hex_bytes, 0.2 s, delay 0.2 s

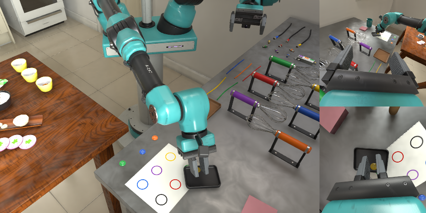R 108 632 416, 15 85 -50, -96 0 -29, 19. L 310 434 878, -26 18 -95, -96 2 27, 94. Camera 1476, 0 68 73, 100 0 0

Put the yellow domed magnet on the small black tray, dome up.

7EB7FD823800800800DA2800800800800800800000
